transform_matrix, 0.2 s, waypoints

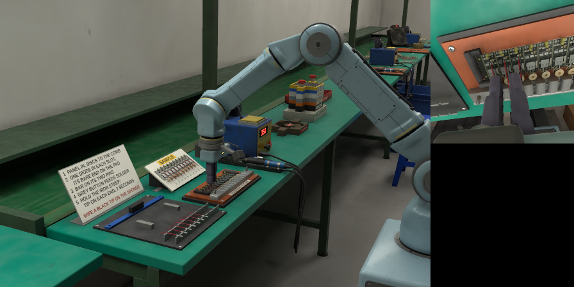R 626 53 44, 1 0 -100, 1 -100 0, 8. Base. Camera -7 1282 546, 43 -86 -28, -89 -45 1
matrix: 1.000 0.009 0.008 0.626 0.009 -1.000 -0.001 0.053 0.008 0.001 -1.000 0.044; gripper: 0.008
base: 0.000 0.000 0.000

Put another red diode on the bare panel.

matrix: 1.000 0.010 0.008 0.617 0.010 -1.000 -0.001 0.099 0.008 0.001 -1.000 0.045; gripper: 0.009
